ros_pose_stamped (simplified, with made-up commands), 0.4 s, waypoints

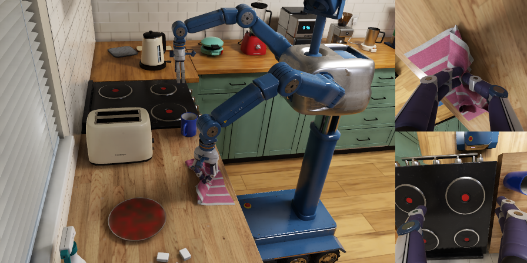R 660 -225 203, 0 0 -100, 0 100 0, 126, tips 0 -75 146, 12 74 147, -12 74 147. L 648 404 55, 0 0 -100, 82 -57 0, 0, tips 0 11 144, 12 -5 145, -12 -6 145. Camera 908 1398 931, -18 -82 -54, -98 19 5
right_pose: {position: {x: 0.6600, y: -0.2252, z: 0.2025}, orientation: {x: 0.000, y: -1.000, z: 0.000, w: 0.001}}
right_gripper: {position: 0.1261}
right_thumb: {thumb_x: 0.0000, thumb_y: -0.0749, thumb_z: 0.1456}
right_index: {index_x: 0.0115, index_y: 0.0736, index_z: 0.1467}
right_middle: {middle_x: -0.0115, middle_y: 0.0736, middle_z: 0.1467}
left_pose: {position: {x: 0.6481, y: 0.4042, z: 0.0549}, orientation: {x: -0.886, y: -0.463, z: 0.000, w: 0.001}}
left_gripper: {position: 0.0000}
left_thumb: {thumb_x: 0.0000, thumb_y: 0.0109, thumb_z: 0.1438}
left_index: {index_x: 0.0115, index_y: -0.0050, index_z: 0.1453}
left_middle: {middle_x: -0.0115, middle_y: -0.0059, middle_z: 0.1455}

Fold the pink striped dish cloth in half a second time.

right_pose: {position: {x: 0.6603, y: -0.2248, z: 0.2024}, orientation: {x: 0.000, y: -1.000, z: 0.000, w: 0.000}}
left_pose: {position: {x: 0.6464, y: 0.4080, z: 0.0570}, orientation: {x: -0.906, y: -0.424, z: -0.003, w: 0.002}}
left_gripper: {position: 0.0008}
left_thumb: {thumb_x: 0.0000, thumb_y: 0.0026, thumb_z: 0.1404}
left_index: {index_x: 0.0115, index_y: 0.0014, index_z: 0.1426}
left_middle: {middle_x: -0.0115, middle_y: 0.0015, middle_z: 0.1423}
